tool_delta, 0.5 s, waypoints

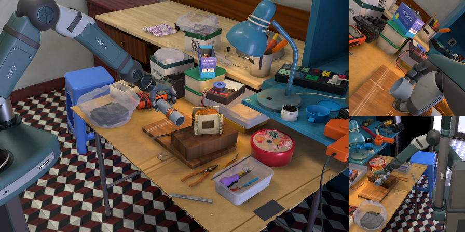R -49 680 1222, 7 99 14, 80 -14 59, 38, tips 15 21 124, 21 73 125, 4 73 125. Camera 1474, -1 51 86, 100 1 0

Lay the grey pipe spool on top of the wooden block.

R411494498494490505486t502526493i500483496m500491497
